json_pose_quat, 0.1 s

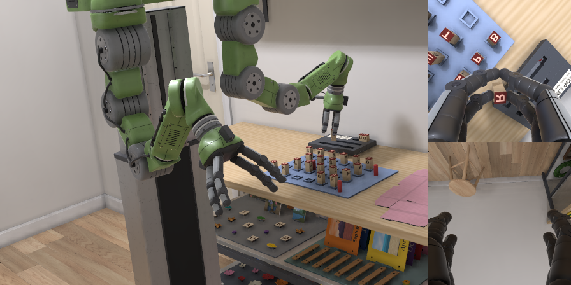R 566 -238 1083, 71 0 -71, 0 100 0, 126, tips 18 -74 147, 18 74 147, -18 74 147, -18 -74 147. L 11 643 911, -25 1 -97, -65 74 17, 0, tips 18 6 146, 18 -7 146, -18 -15 147, -18 16 147. Base. Camera 1406 -957 1518, -76 58 -28, 63 77 -10
{"right": {"position": [0.566, -0.238, 1.083], "rotation": [0.382, -0.001, 0.924, -0.001], "gripper": 0.126, "thumb": [0.018, -0.074, 0.147], "index": [0.018, 0.074, 0.147], "middle": [-0.018, 0.074, 0.147], "ring": [-0.018, -0.074, 0.147]}, "left": {"position": [0.011, 0.643, 0.911], "rotation": [0.117, 0.358, -0.925, -0.049], "gripper": 0.000, "thumb": [0.018, 0.006, 0.146], "index": [0.018, -0.007, 0.146], "middle": [-0.018, -0.015, 0.147], "ring": [-0.018, 0.016, 0.147]}, "base": [0.000, 0.000, 0.000]}

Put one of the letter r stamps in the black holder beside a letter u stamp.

{"right": {"rotation": [0.382, 0.000, 0.924, 0.000]}, "left": {"position": [-0.002, 0.708, 0.911], "rotation": [0.109, 0.269, -0.954, -0.071], "thumb": [0.018, 0.004, 0.146], "index": [0.018, -0.004, 0.145], "middle": [-0.018, -0.009, 0.145], "ring": [-0.018, 0.010, 0.145]}}
